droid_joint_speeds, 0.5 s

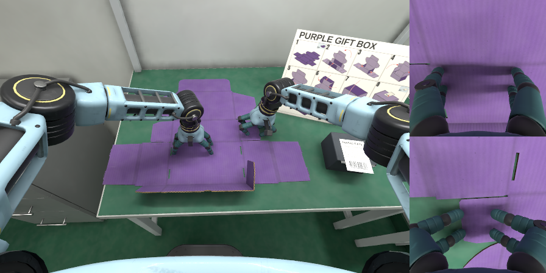R joints 70 28 -100 57 -86 60 116, 555 -183 2, 0 17 -99, -2 99 17, 38, tips 19 -28 112, 19 26 111, -19 27 111, -19 -28 112. L joints 80 13 -116 74 -92 60 -25, 480 43 15, 1 0 -100, 0 -100 0, 112, tips 19 66 131, 19 -66 131, -19 -66 131, -19 66 131. Torso joints 754. Base. Head 0 57. Camera 122 -1 641, 54 0 -84, 0 -100 0

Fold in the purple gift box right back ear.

[0.12, 0.10, 0.06, 0.26, 0.04, 0.08, 0.14, 0.73, 0.000, 0.005, -0.001, 0.000, -0.010, -0.004, 0.000, -0.011, -0.003, 0.000, 0.009, -0.001, 0.00, 0.01, 0.00, 0.01, 0.00, 0.00, 0.00, 0.00, -0.001, 0.002, 0.000, 0.000, 0.000, 0.000, 0.000, 0.000, 0.000, 0.000, 0.001, -0.002, 0.000, 0.000, 0.000, 0.000, 0.00, 0.00]
